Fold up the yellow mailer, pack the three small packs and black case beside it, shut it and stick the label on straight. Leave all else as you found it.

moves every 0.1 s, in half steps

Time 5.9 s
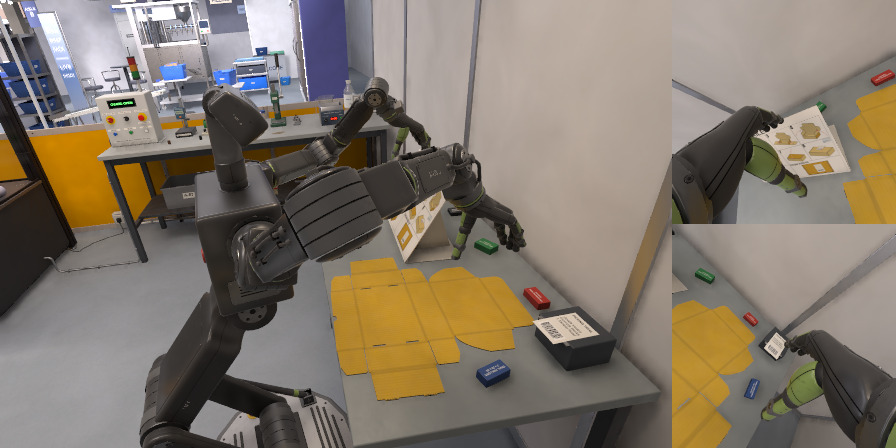C528 R561605414499600500594501533096t515488623i521606624m504606625r487607622l472604602e490546345 L545595535498600500406498467096t515512623i521394624m504394625r487393622l472396602e475596556

B458485515
B449482518
B445480520
B445480520
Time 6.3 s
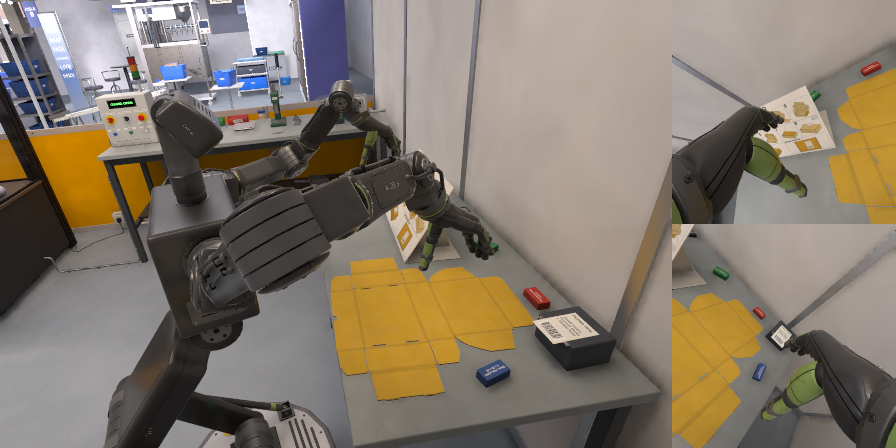C528 R544604407500600501593500538096t515488623i521606624m504606625r487607622l472604602e478547334 L523593526499600500407500462096t515512623i521394624m504394625r487393622l472396602e452596545

B450482519
B457485516
B469489512
B483494506
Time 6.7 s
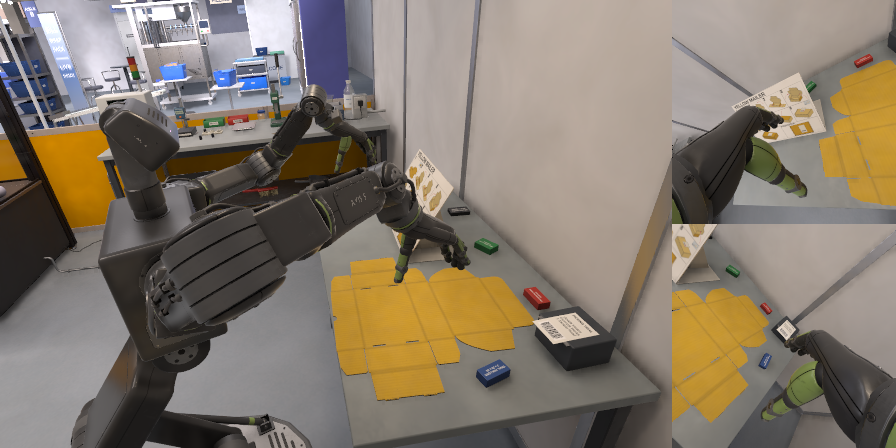C528 R530604399500600501591500542096t515488623i521606624m504606625r487607622l472604602e469546326 L502593517499600501409500458096t515512623i521394624m504394625r487393622l472396602e432596534

hold
hold
hold
hold
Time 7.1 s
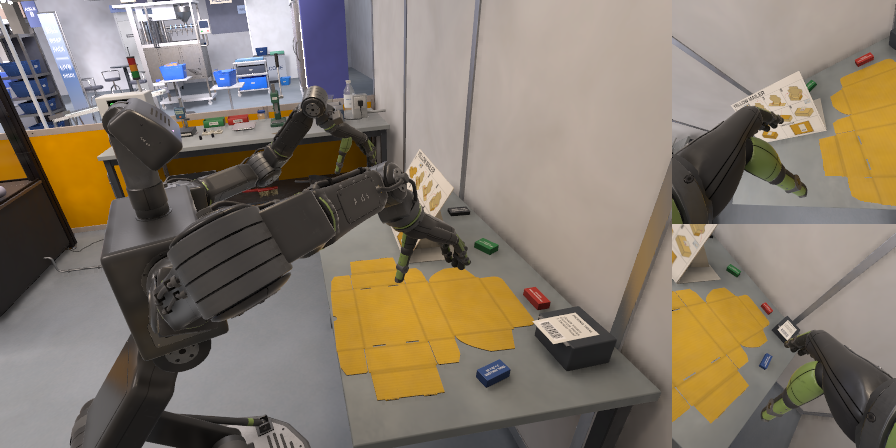C528 R531604400499600500591501543096t515488623i521606624m504606625r487607622l472604602e468546325 L504594518499600500409499458096t515512623i521394624m504394625r487393622l472396602e431596533

hold
hold
hold
hold
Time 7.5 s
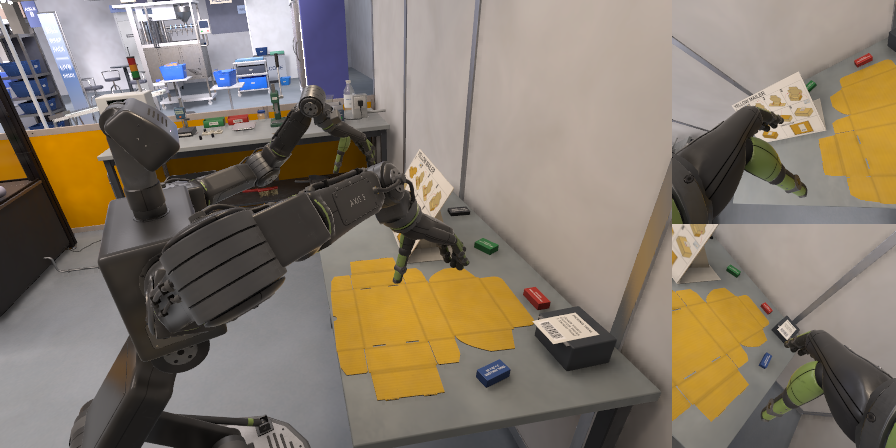C528 R530604399500600501591500542096t515488623i521606624m504606625r487607622l472604602e468547324 L503594517499600500409499458096t515512623i521394624m504394625r487393622l472396602e431596533

hold
hold
Lm500501500
Li498500500m500515500r500508501l500501501
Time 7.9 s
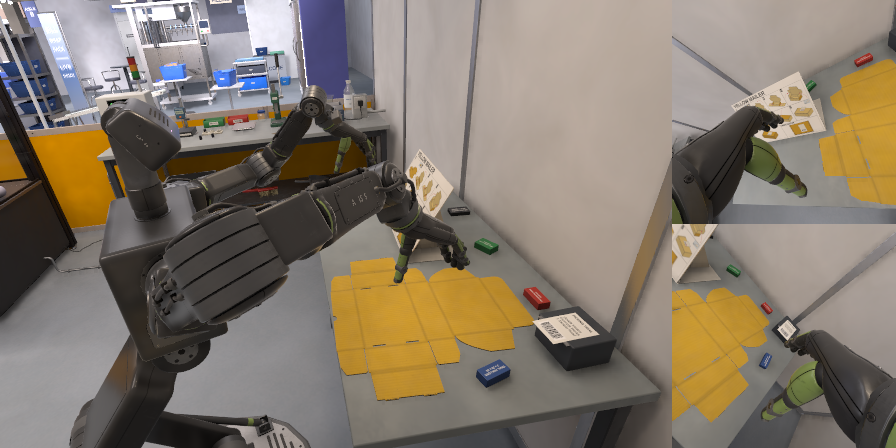C528 R530604400499600501591500543096t515488623i521606624m504606625r487607622l472604602e468546325 L503594518499600500409499458096t515512623i521394624m504394625r487393622l472396602e431596533

Li496500500m500547485r500538496l502520507
Li495500500m501556465r502563471l505552499
Lm502543453r502555450l507563472
Li498500500m502519463r502529451l505543452
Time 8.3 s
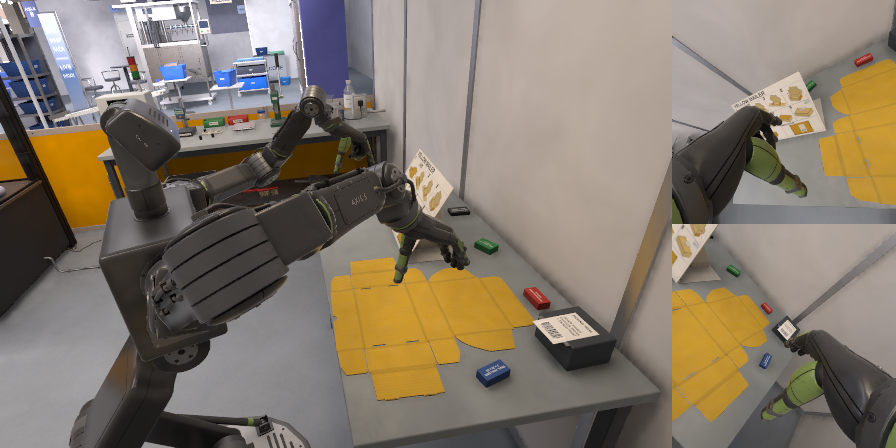C528 R530604399499600501591500542096t515488623i521606624m504606625r487607622l472604602e468546324 L503594518499600500409499458074t515512623i516395624m505451593r489455596l476446602e431596533

Lr501506472
Ll500500481
Lr501499497
R497498497 Lr500500498l501500498
